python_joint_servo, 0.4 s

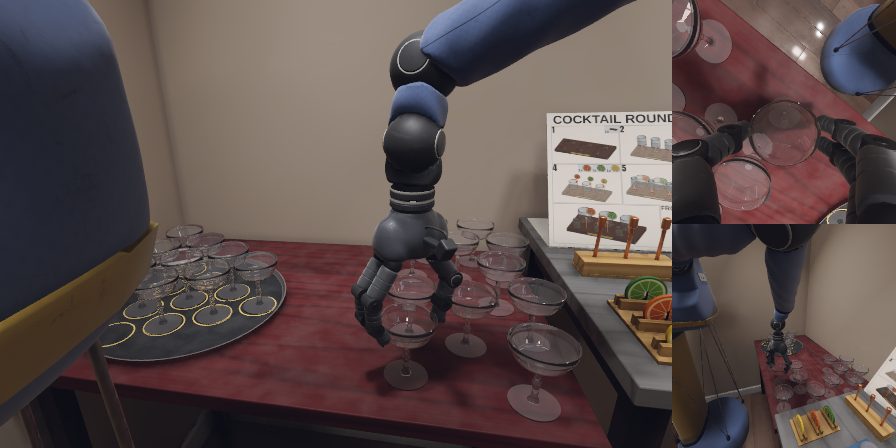R joints 91 54 -123 128 -64 -19 36, 511 -305 106, 0 0 -100, -55 84 0, 83, tips 0 -53 177, 15 50 178, -15 53 178. Torso joints 806. Camera -13 -315 446, 92 20 -34, 21 -98 -3
arm.servo_j([1.586, 0.951, -2.146, 2.232, -1.110, -0.334, 0.621])
arm.gripper.move(0.083)
arm.move_thumb(0.000, -0.053, 0.177)
arm.move_index(0.015, 0.050, 0.178)
arm.move_middle(-0.015, 0.053, 0.178)
torso.move(0.806)

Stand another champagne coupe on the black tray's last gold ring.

arm.servo_j([1.608, 0.959, -2.134, 2.253, -1.135, -0.315, 0.644])
arm.gripper.move(0.065)
arm.move_thumb(0.000, -0.042, 0.176)
arm.move_index(0.015, 0.040, 0.177)
arm.move_middle(-0.015, 0.044, 0.178)
